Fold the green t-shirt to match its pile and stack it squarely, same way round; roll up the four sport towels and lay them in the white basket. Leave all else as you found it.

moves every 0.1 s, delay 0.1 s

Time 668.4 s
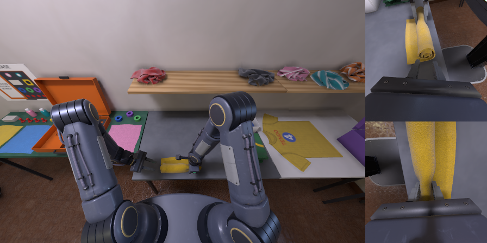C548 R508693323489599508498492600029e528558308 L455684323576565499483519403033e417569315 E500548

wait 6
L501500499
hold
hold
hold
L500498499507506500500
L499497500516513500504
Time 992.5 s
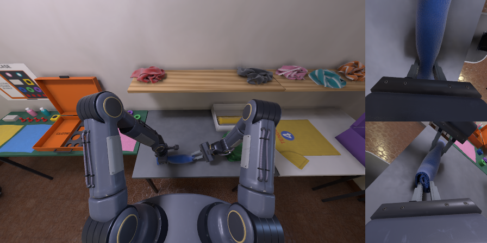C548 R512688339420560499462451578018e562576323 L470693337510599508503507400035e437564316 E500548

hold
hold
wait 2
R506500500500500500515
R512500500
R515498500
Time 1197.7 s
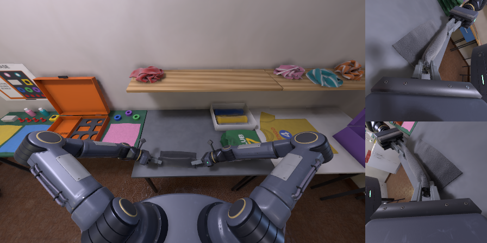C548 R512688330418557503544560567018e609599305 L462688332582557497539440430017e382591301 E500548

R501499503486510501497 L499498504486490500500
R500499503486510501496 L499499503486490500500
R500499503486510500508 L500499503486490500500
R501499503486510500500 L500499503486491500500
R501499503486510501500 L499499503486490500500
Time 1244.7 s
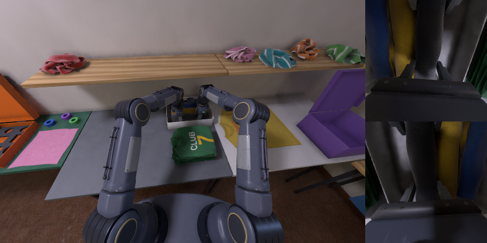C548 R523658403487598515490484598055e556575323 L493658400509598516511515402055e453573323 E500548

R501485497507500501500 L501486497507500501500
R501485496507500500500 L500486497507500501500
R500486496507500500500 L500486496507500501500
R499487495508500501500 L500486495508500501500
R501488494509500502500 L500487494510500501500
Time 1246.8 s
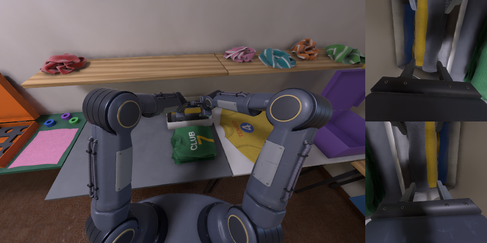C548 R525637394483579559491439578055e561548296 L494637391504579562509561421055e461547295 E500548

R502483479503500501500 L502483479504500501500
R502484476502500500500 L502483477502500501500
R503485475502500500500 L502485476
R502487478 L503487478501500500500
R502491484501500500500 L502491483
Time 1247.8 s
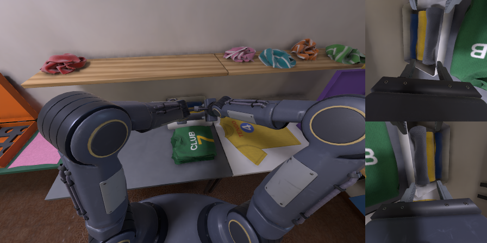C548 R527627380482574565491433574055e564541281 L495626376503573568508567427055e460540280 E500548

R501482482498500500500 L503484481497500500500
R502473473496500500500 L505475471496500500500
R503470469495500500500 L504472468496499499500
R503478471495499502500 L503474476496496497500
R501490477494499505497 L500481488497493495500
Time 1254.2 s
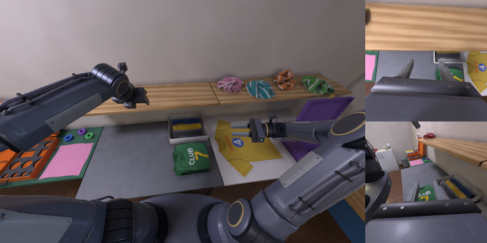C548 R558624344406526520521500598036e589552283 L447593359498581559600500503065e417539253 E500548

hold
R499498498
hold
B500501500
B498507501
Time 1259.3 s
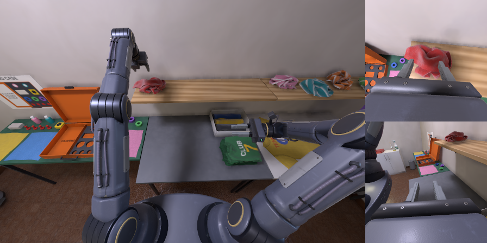C548 R558624344405526520520500598036e589552282 L437585426498581559600500503065e444564317 E500548

hold
L498499497
hold
hold
hold
L495500498502503501500
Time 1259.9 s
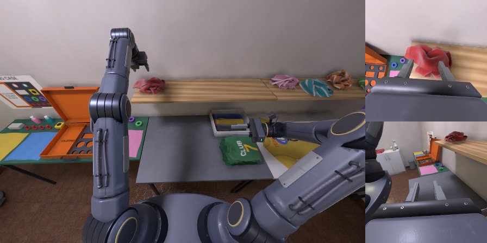C548 R558624344405526520520500598036e589552283 L437585425498581559600500503065e444563317 E500548

L490501497504506503497
L484501496506509505500
L481501496507512506500
L479502496508513506500
L479502496508513506496
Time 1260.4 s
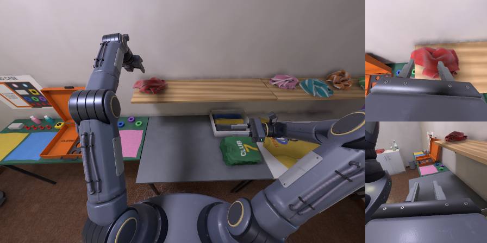C548 R558624344405526519520500598036e589552283 L429586424502574567598510486062e438555308 E500548

L480502497508513507500
L481503497508513507500
L482504497508513507500
L483504497508513507496
L484505497508514507500
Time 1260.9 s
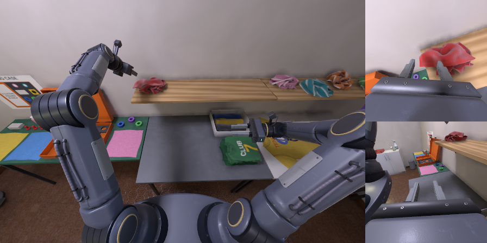C548 R558624344405526519520500598036e589552283 L419588424511564576590526465054e427552302 E500548

L485505497507514506500
L486505498507513506500
L487505498508513507496
L489505498508513507500e483506498
L491505498508513507500e484508500
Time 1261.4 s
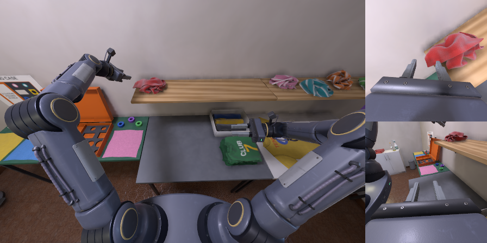C548 R558624344405526520520500598036e589552283 L413591423522556580577541450050e417554300 E500548

L493506498508513507500e482510501
L493507498508513507496e482511501
L494507498509513507500
L496506498509513506500
L497507499510511506500
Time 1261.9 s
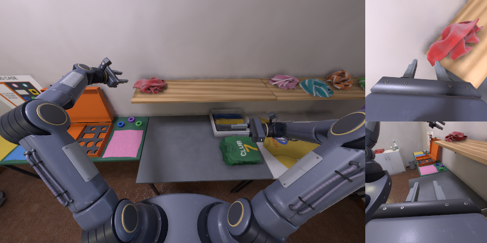C548 R558624344405526520520500598036e589552283 L409595423535547581557558442046e408559299 E500548

L497507500512510507500
L498507500513509507500
L498508500513509506496
L498509500513509506500
L498510501513509507495
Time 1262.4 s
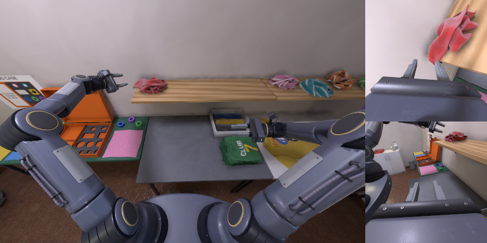C548 R558624344405526520520500598036e589552283 L408600423545534583539576448046e399565299 E500548

L499509501513509506500
L499510501513509506500
L499511501513509507500
L500511501513509506500
L500512501513509506500
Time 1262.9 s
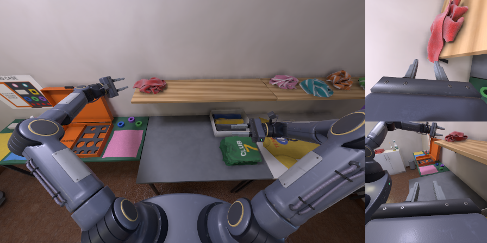C548 R558624344405526520520500598036e589552283 L407606425557518580519592465041e389580302 E500548

L501513502513509506497e488536510
L502513503513509506500e483550508
L501513502513509506500e483561508
L499512501512508506500e491560510
L500511502511507506497e502559514
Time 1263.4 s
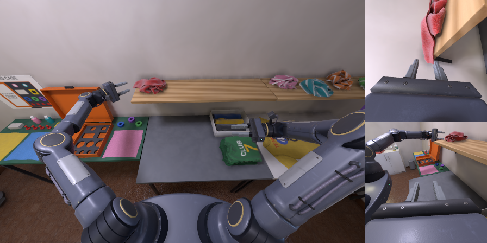C548 R558624344405526520520500598036e589552283 L408614426569507572504599486038e382606307 E500548

L502508502511507505500e511553518
Re499502499 L500508501508505504500e516540518
L500507500504503502500e514526512
hold
L501499498
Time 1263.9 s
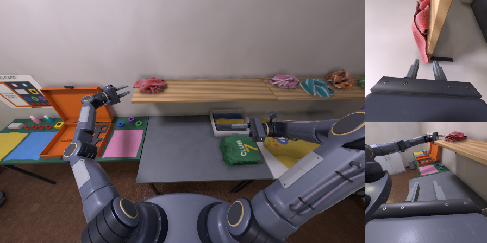C548 R558624344405526520520500598036e589552282 L407619428574503568498600497037e387624313 E500548

hold
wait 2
L501498499
L502497499
L503497499
hold
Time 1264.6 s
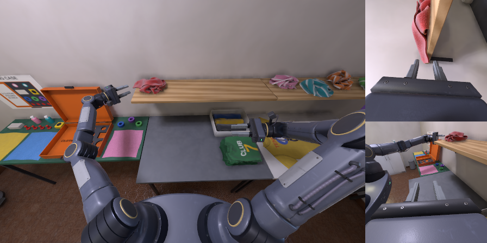C548 R558624344405526520520500598036e589552283 L408618428574503568498600497037e387624313 E500548

hold
hold
L500499499
L501500501499499499500
L502501503498499498500
L502502504497498497500
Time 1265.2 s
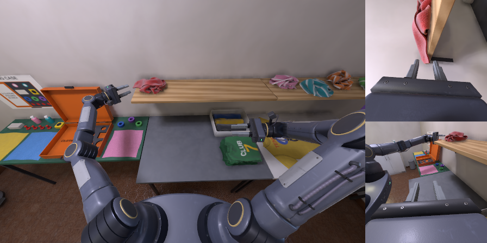C548 R558624344405526520520500598036e589552283 L408618428573503568499600496037e387624313 E500548

L501502504497498497500
L500502504498498498500
L502501504498498498500
L502501504497498497500
L502501504497498497500
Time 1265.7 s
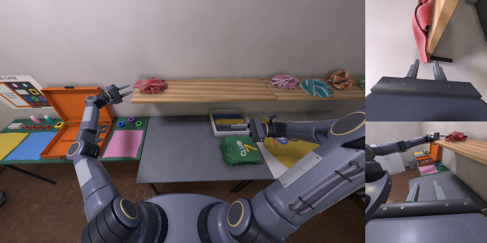C548 R558624344405526520520500598036e589552282 L409619431571503570504600491037e389624315 E500548

L503500504497499498500
L504499504
L504498503
L503499503
L504499503
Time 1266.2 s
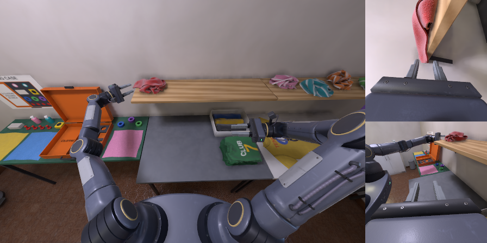C548 R558624344405526520520500598036e589552282 L410620434570504571507599488037e392623318 E500548

L504499503
L504499503
L505499502
L505499502
L505499502
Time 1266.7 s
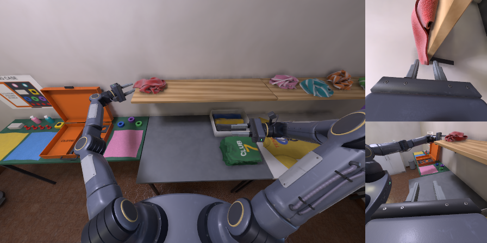C548 R558624344405526520520500598036e589552282 L412620437570504571507599488037e395622320 E500548

L505499502
L505499502
L503499501
L502499499
hold
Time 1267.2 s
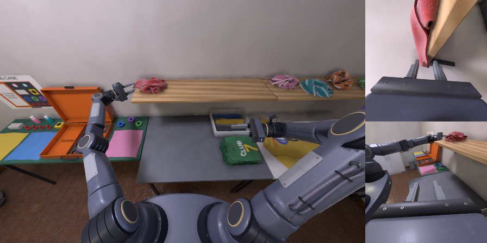C548 R558624344405526520520500598036e589552282 L414620438570504571507599488037e397622321 E500548

hold
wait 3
L499499498
L499500498
hold
hold
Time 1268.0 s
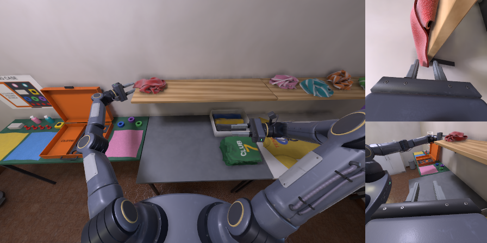C548 R558624344405526520520500598036e589552282 L414620438570504571507599488037e397622321 E500548

hold
L501499498500500499492
hold
hold
hold
L500499498500499501492
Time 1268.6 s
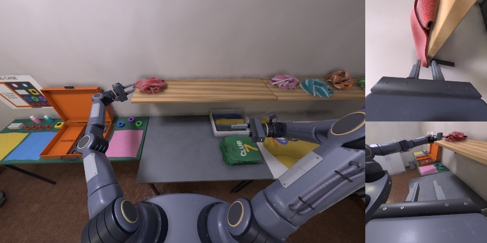C548 R558624344405526520520500598036e589552282 L414620438570503571508599488029e397623321 E500548

hold
L500499498501500500500
hold
L501499499
hold
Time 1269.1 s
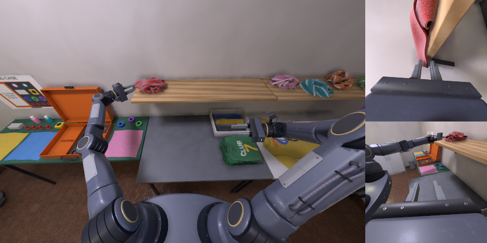C548 R558624344405526520520500598036e589552282 L414620438570503571507599489021e396623321 E500548

hold
L500499498500500500493
hold
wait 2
L500498498500500500495
hold
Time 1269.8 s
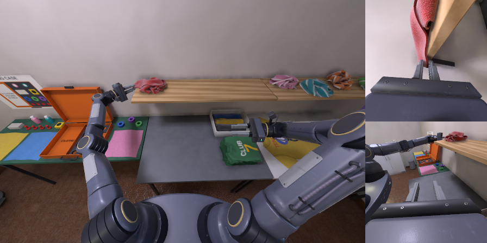C548 R558624344405526520520500598036e589552282 L414620438570503571507599488014e396623321 E500548

L501499499500500500497
hold
L500500498500500500505
L500500498500500500495
hold
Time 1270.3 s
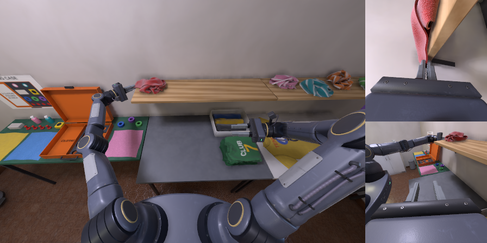C548 R558624344405526520520500598036e589552283 L414620438570503571507599488004e396623321 E500548

hold
hold
hold
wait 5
L500493498498500500500
L499484497497499498500
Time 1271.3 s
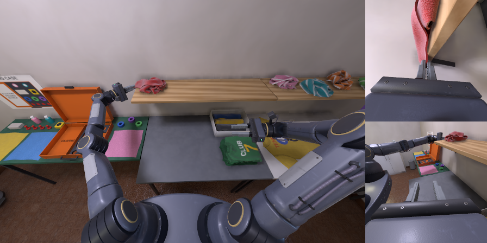C548 R558624344405526520520500598036e589552282 L414619438570504571508599487003e396622321 E500548

L499473495495499496500
L499467493493499494500
L503464491490499492500
L505465490488499491500
L508465489487499490500
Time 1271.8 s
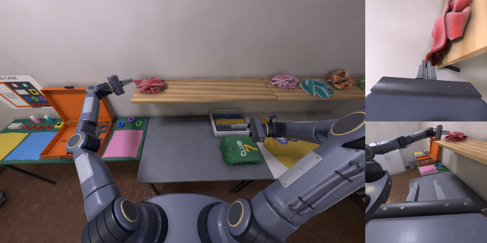C548 R558624344405526520520500598036e589552282 L415602435569507572520594472003e391612317 E500548

L509466488487499490500
L511466487487499490500
L511467487487499490500
L510467486487499491500e499479493
L510466486487498492500
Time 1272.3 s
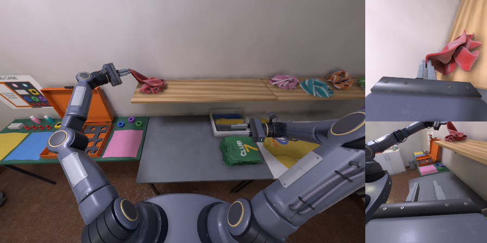C548 R558624344405526519520500598036e589552283 L419586429569511571535581453003e389602313 E500548

L511466487487498492500
L512466486487498492500
L512466485487498492500
L513466484487498492500
L513469484487498492500
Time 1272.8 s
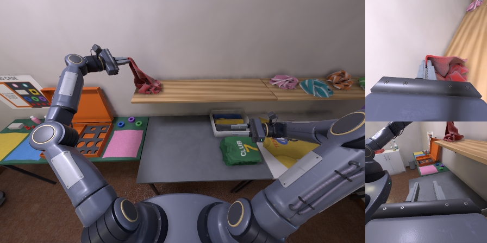C548 R558624344405526520520500598036e589552283 L426567422568520570549559436003e391585308 E500548

L514472482487498492500
L514476480487498493500
L514479478487499494500
L514481475487500495500
L515482472487501496500
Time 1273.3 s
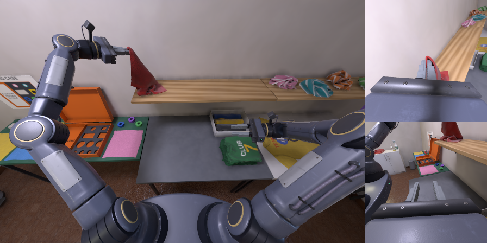C548 R558624344405526520520500598036e589552283 L433554411569528566557536426003e394573302 E500548

L516484468488502497500
L517486466488502497500
L516488465488502497500
L516491464488502498500e500488484
L516495465489503499500
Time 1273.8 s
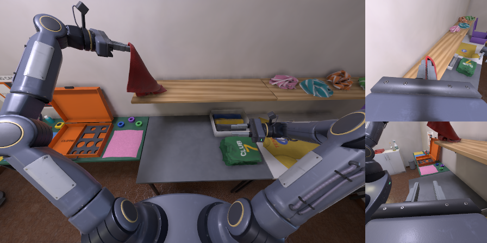C548 R558624344405526519520500598036e589552283 L442547393573539557556515418003e394564293 E500548

L516499465491504500500
L516503465492506501500
L517507463494507503500
L516510464495507504500
L517512463495508504500
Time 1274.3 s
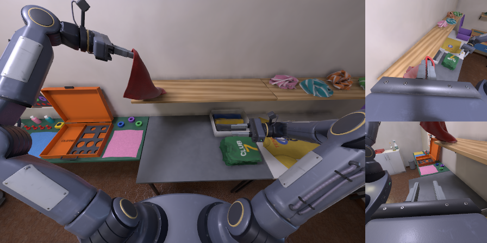C548 R558624344405526519520500598036e589552283 L451550375576548543547505412003e393559282 E500548

L516514465494508504500
L516515468494508504500e498498489
L516517471495508505500e498499491
L515519475497507505500e499498492
L515522477497506505500e499498491
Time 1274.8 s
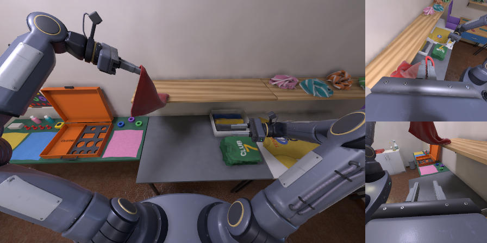C548 R558624344405526519520500598036e589552283 L460559359576558528534501406003e392557274 E500548

L515525479498506505500e499498492
L515528480498506506500e498499495
L514530482498506506500e498501497
L511526487499505504500
L508520491499504503500
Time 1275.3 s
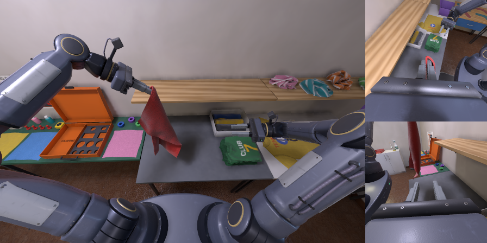C548 R558624344405526520520500598036e589552283 L467573350573566519525500403003e391556271 E500548

L504510495
hold
hold
hold
hold
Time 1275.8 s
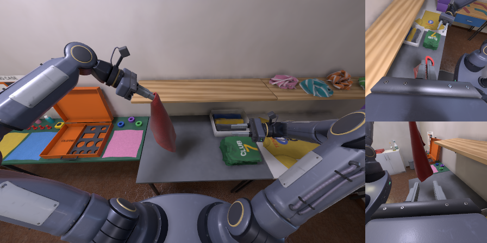C548 R558624344405526520520500598036e589552283 L468577349572567517523500403003e391556272 E500548

hold
hold
hold
hold
hold
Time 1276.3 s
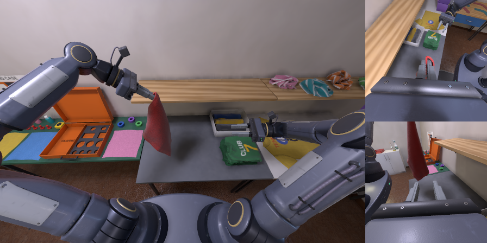C548 R558624344405526520520500598036e589552283 L468577349572567517523500403003e391556272 E500548

hold
hold
hold
hold
hold
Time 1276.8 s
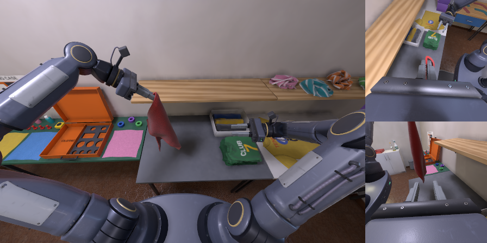C548 R558624344405526520520500598036e589552283 L468577349572567517523500403003e391556272 E500548

hold
hold
hold
hold
hold
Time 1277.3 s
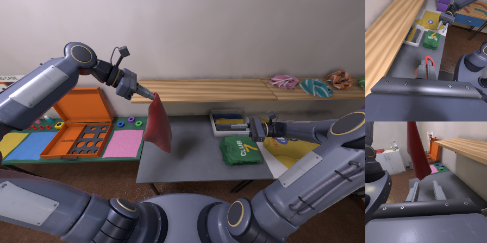C548 R558624344405526520520500598036e589552283 L468577349572567517523500403003e391556272 E500548

hold
hold
hold
hold
hold
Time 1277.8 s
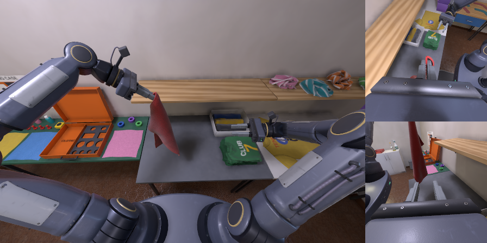C548 R558624344405526520520500598036e589552283 L468577349572567517523500403003e391556272 E500548

hold
hold
hold
hold
hold
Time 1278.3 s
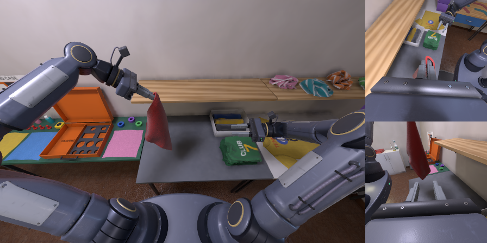C548 R558624344405526520520500598036e589552283 L468577349572567517523500403003e391556272 E500548

hold
hold
hold
hold
hold
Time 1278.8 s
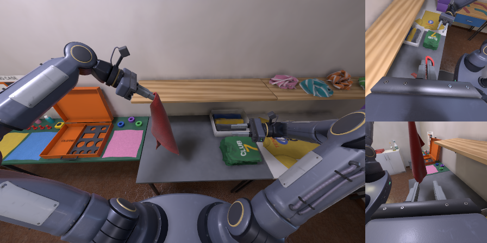C548 R558624344405526520520500598036e589552283 L468577349572567517523500403003e391556272 E500548

hold
hold
hold
hold
hold
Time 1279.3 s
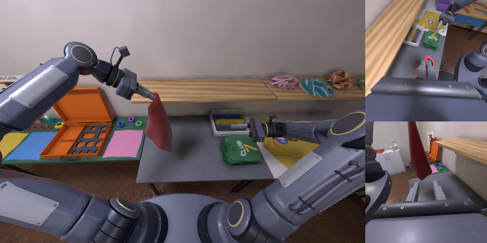C548 R558624344405526520520500598036e589552283 L468577349572567517523500403003e391556272 E500548

hold
hold
hold
hold
hold
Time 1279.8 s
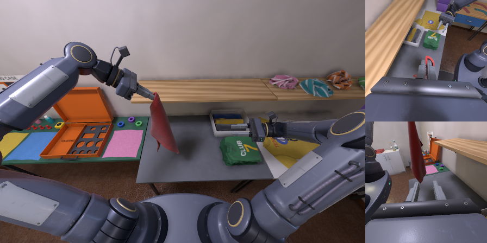C548 R558624344405526520520500598036e589552283 L468577349572567517523500403003e391556272 E500548

hold
hold
hold
hold
hold
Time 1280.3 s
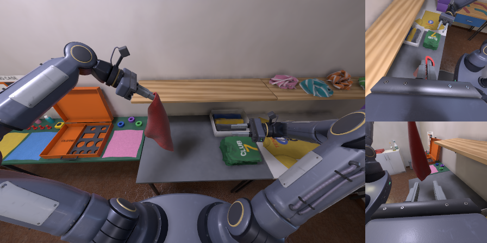C548 R558624344405526520520500598036e589552283 L468577349572567517523500403003e391556272 E500548

hold
hold
hold
hold
hold
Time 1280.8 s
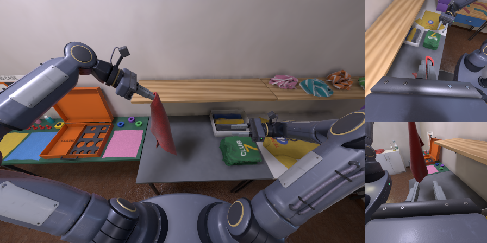C548 R558624344405526520520500598036e589552283 L468577349572567517523500403003e391556272 E500548

hold
hold
hold
hold
hold
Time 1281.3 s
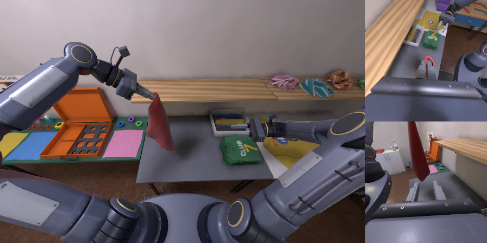C548 R558624344405526520520500598036e589552283 L468577349572567517523500403003e391556272 E500548

hold
hold
hold
hold
hold
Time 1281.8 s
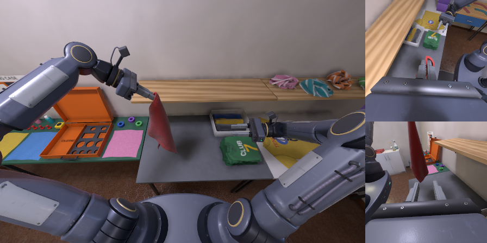C548 R558624344405526520520500598036e589552283 L468577349572567517523500403003e391556272 E500548

hold
hold
hold
hold
hold
